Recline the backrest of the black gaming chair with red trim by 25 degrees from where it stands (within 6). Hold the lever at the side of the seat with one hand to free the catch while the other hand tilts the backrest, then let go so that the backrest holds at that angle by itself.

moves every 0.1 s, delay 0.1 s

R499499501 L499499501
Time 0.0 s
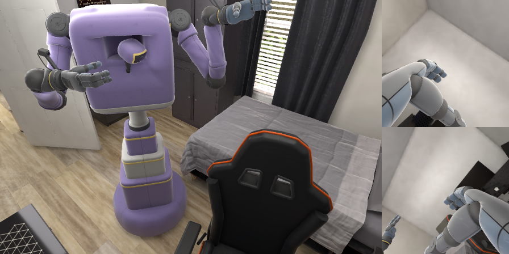C536 R432562413586489550551503414083t517489604i526592607m507592607e354615462 L545526445513496401405527486083t517511604i526408607m507408607e528608500

Lt500502499i500498499m500498499
Lt500508497i500492496m500492496
Lt499514492i500485491m500485491
L499498502t498516489i500484489m500484489
Lt499513490i500486490m500489492
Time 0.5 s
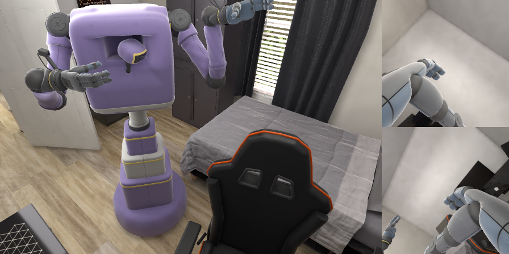C536 R432562413586489550551503414083t517489604i526592607m507592607e354615462 L545526445513496401405527486083t516523598i526395599m507395599e528608499

Lt499508493i500492493m500492493
Lt500504496
hold
Rt500501500i500499500m500499500
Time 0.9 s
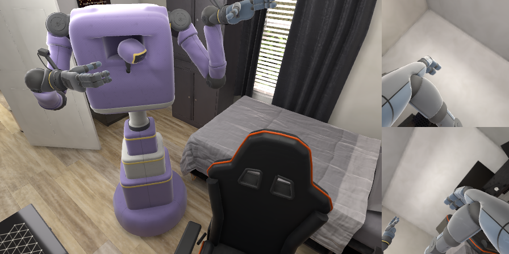C536 R432562413586489550551503414083t517489604i526592607m507592607e354615462 L545526445513496401405527486083t515531591i526388592m507388592e528608499

R501501501504499499500t500511501i500488500m500488500 L500499497501501498500
R504505500511497497500e502501501 L502498490504502495500t501500500
R508511499519495496500t500508501i500489500m500489500e498501502 L504498483508503491500t501500500
R512516497526494495500t500505500i500496500m500496500e500502503 L505498477511504487500t501500499
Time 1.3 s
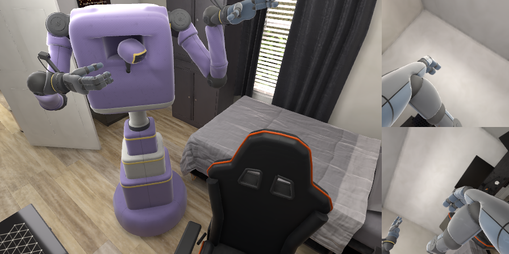C536 R434564413584480551554512417068t517498605i526582607m507582607e354616463 L546526442511500401406533489083t516531591i526387592m507387592e530607500

R513519497531493494500t500506501i500497500e500502502 L504497475512505485500
R514519497533492494500t500516500i500491500m500496500e503503503 L504497478513506485500
R513519497533492494500t500507501i500495500m500498500e502502502 L503497481513506485500
R514519498533492495500t501512499i500490499m500495499e502501502 L501497484513505485500
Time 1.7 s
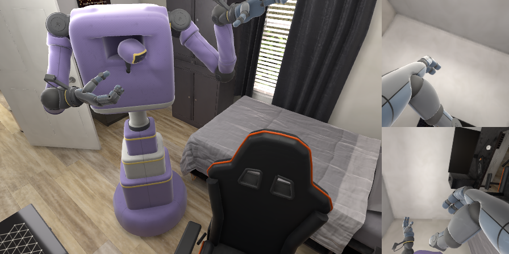C536 R441573410573447542567545440050t517510606i526575607m507575607e354617464 L548526430505519402417556507083t517531590i526387592m507387592e541599505

R513519498533492496500t500492500i500503500m500503500 L500497486513505484500
R513518498533492496500t500492499i500503500m500503500e504501501 L500496487513506484500
R514518499534492497500e501500499 L500497489513506485500
R513517498534493498500e502499498 L499497491513505485500
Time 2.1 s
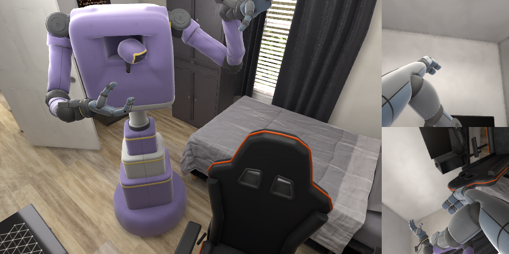C536 R447581408566427518575562478057t517504606i526577607m507577607e355618465 L549526424504538407434570526083t517531590i526387592m507387592e549589509

R513517498534493497500t500498500e501497497 L497496492513505484500
R513517499533492497500e503497496 L497496492512506484500
R512517499533492498500e506499498 L497497493513506485500
R513516499534493499500e507500499 L497497494513505485500
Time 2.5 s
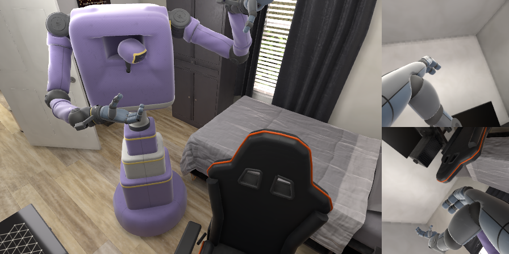C536 R453589406563424486577560520060t517502606i526578607m507578607e357617465 L549526420508554416455577545083t517531590i526387592m507387592e555578511

R513515499534493499500 L497496495513505485500
R512515498533493499500 L496497496513506485500
R512515498533493499500 L495497497513506484500
R512514498534494499500 L495497497513506484500
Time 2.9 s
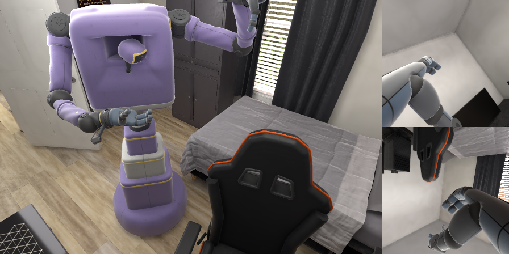C536 R460597404565438456574539555060t517502606i526578607m507578607e360617464 L548525418516567427477574563083t517531590i526387592m507387592e556570509

R512514498534494499500 L495497497513505485500
R512514497533495499500 L494498498513505485500
R512514497533495500500 L494498499513506484500
R512515497533495500500 L494498500513506484500
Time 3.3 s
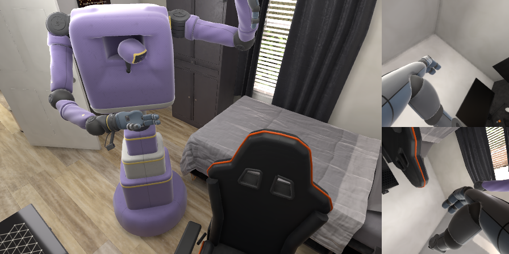C536 R465603402569462438570509571060t517502606i526578607m507578607e362616462 L547525416526574438497564576083t517531590i526387592m507387592e556564506

R513514497533496499500 L494498500513505485500
R513514497533497499500 L494498500513505485500
R512514496534497499500 L494498500513505485500
R512514495534498499500 L494498501513505484500
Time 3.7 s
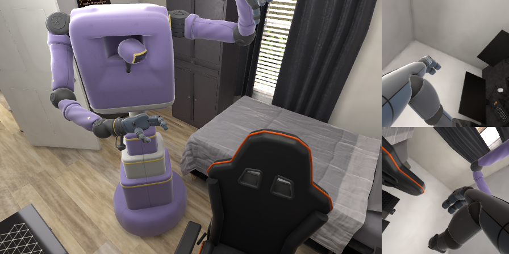C536 R471611400572495431565471571060t517502606i526578607m507578607e366613459 L546525416540578451517546587083t517531590i526387592m507387592e554558502

R513513495533498499500 L493498502513506484500
R513514495533499499500 L493498502513506485500
R512513496531500499500 L494498502512505486500
R510512496528501499500 L495498502510504488500
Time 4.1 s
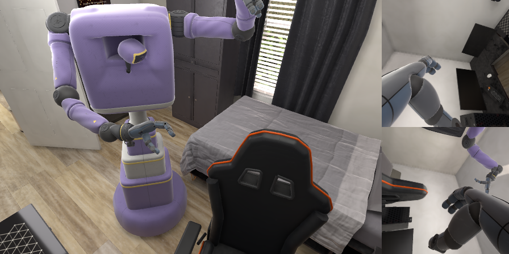C536 R478620397574531441562436545060t517502606i526578607m507578607e374608455 L544525417556574464534520592083t517531590i526387592m507387592e551550496

R508509497522500500500 L495499502508503490500
R506506498516500500500 L496499502506502493500
R503503499509501500500 L497498502503501496500
hold
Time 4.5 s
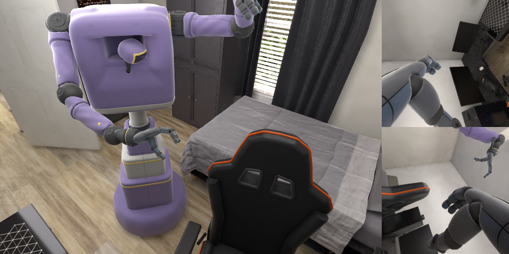C536 R482624396574545450562427527060t517502606i526578607m507578607e378605454 L543525417563571468538507592083t517531590i526387592m507387592e550548494

hold
hold
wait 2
R497497502 L496498502
hold
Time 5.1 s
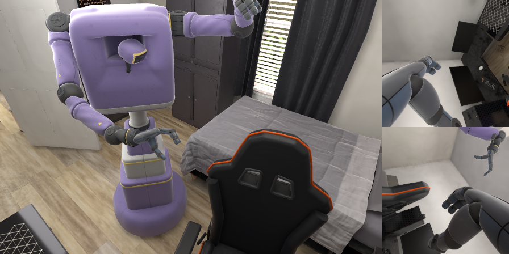C536 R482624396574545450563427527060t517502606i526578607m507578607e378605454 L543525417563571468538507592083t517531590i526387592m507387592e550548494

R498498502
hold
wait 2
R498500501 L498499501
R498503501e502504499 L498503501e499505497
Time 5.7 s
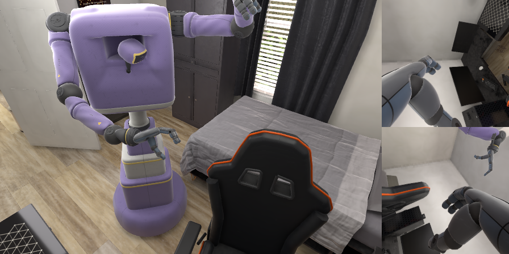C536 R482624396574545450563427527060t517502606i526578607m507578607e377605454 L543525417563571468538507592083t517531590i526387592m507387592e550548494

R499507502e501509499 L498508501e498511496
R499511501e501513498 L498512501e498515495
R498514501e500517498 L499514501e498518495
R498518501e500520498 L499518501e499521495
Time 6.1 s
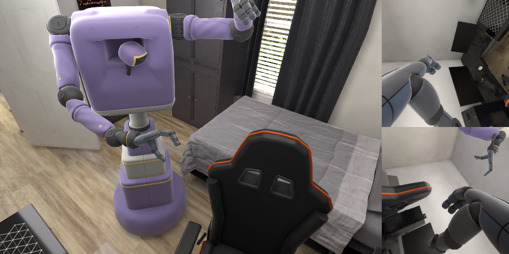C536 R482628396574545450563427527060t517502606i526578607m507578607e377611454 L542530417563571468538507592083t517531590i526387592m507387592e549554493

R498522501e502521498 L498521501e500524496
R499523501e503521499 L498522501e500524497
R499521501e502521499 L499521501e500523497
R499518501e500521498 L499519501501500500500e500521496
